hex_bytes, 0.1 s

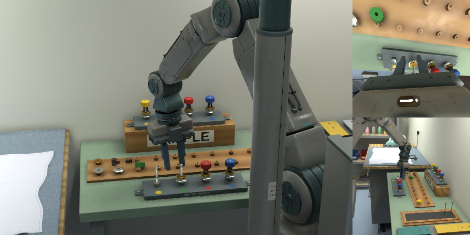R -15 730 1379, 9 99 -6, 93 -6 37, 31. Base. Camera 791, -1 40 92, 100 2 0

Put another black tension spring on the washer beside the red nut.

8757D67E27B97B7739B86800800800
